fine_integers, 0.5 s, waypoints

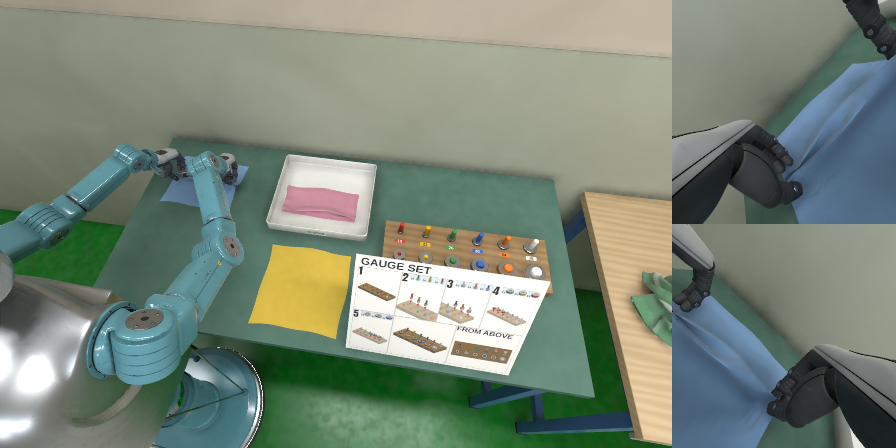R 665 -82 883, 3 0 -100, 100 -2 3, 0, tips 16 32 124, 21 46 124, 5 46 125. L 679 123 856, 2 -1 -100, -99 10 -2, 23, tips 15 -27 124, 21 -64 125, 4 -65 125. Base. Camera -23 -577 1834, 51 10 -86, 17 -99 -2
66490,-8212,88272,22232,21890,262,0,1566,3213,12447,2069,4642,12430,478,4567,12512,67875,12290,85587,-20990,23199,-334,2306,1488,-2661,12445,2087,-6434,12525,379,-6502,12545,0,0,0

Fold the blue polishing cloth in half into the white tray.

66527,-8197,88215,22236,21893,255,0,1636,4173,12211,1992,3979,12211,445,4349,12345,68450,12322,85379,-20977,23189,-357,1406,1461,-3202,12405,2087,-5873,12536,380,-6130,12542,4,-21,-1
